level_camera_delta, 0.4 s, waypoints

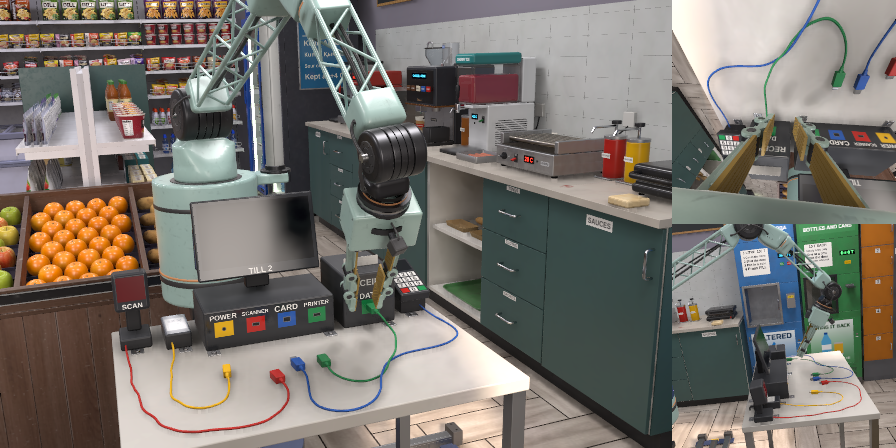R 43 445 1222, -12 87 48, -97 0 -23, 39. Base. Camera 543, -1 24 97, 100 3 0

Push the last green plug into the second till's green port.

R416520374500534500504 B500500500
